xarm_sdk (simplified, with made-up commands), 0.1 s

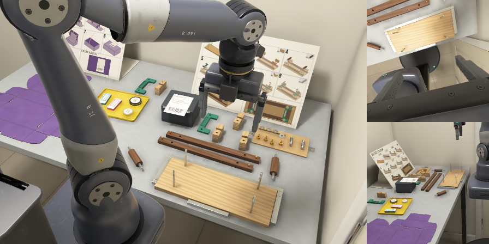R 278 -203 322, 0 0 -100, 0 -100 0, 110. Base. Camera -300 -322 789, 72 28 -64, 38 -92 2
arm.set_servo_cartesian([278.1, -202.9, 322.4, 179.9, 0.1, 0.0])
arm.set_gripper_position(850)
base.move(0.0, 0.0, 0.0)

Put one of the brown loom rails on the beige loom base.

arm.set_servo_cartesian([277.9, -203.2, 322.3, 180.0, 0.0, 0.0])
base.move(16.3, 16.0, 0.0)
